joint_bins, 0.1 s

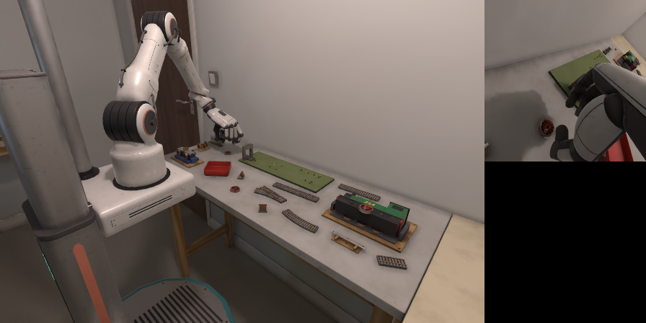R joints -33 39 96 -63 73 108, 610 192 909, 0 -2 -100, 37 -93 2, 23, tips 24 35 154, 24 97 157, 9 62 106, -14 57 94, -31 56 84. Torso joints 595. Camera -232 -722 1376, 65 63 -42, 69 -72 -2

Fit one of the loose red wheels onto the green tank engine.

128 133 127 128 124 133 43 128 128 128 128 128 128 128 128 128 128 128 128 128 128 128 128
